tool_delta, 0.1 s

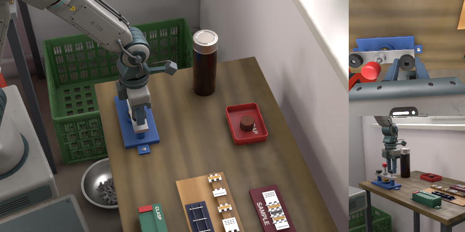R -107 1080 960, 1 100 0, 26 0 -96, 34. Base. Camera 1180, -1 75 66, 100 2 0

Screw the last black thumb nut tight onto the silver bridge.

R500500501500500500490 B500500500
